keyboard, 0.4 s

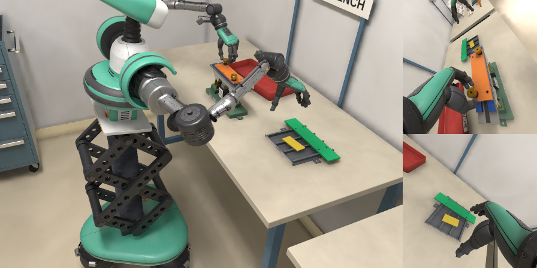R 321 680 1137, 1 100 0, 92 -1 40, 96, tips 15 -12 123, 21 106 124, 4 106 125, -13 107 122, -28 104 102. L 128 706 1568, 0 100 1, -67 -1 74, 33, tips 15 -23 124, 23 -71 126, 6 -71 126, -10 -40 66, -22 -39 59. Base. Camera 1750, 1 58 81, 100 -2 0

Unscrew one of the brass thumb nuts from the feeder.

L> e44
